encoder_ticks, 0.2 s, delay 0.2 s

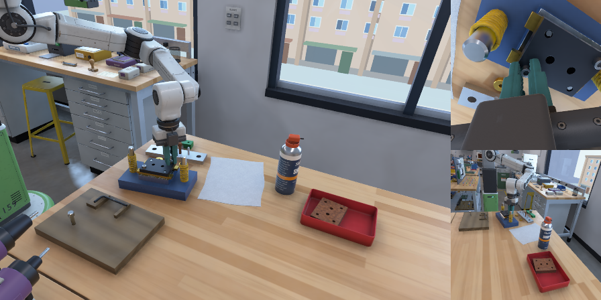R joints -58 77 103 91 -77 -78 6, 797 75 89, 0 0 -100, -67 -74 0, 12. Torso joints 594. Base. Camera 1281 -687 667, -31 80 -51, 92 38 4
1392,2926,3215,3079,1176,1161,2120,12,594,0,0,2048

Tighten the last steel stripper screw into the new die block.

1403,2963,3253,3079,1141,1202,2755,6,593,0,0,2048
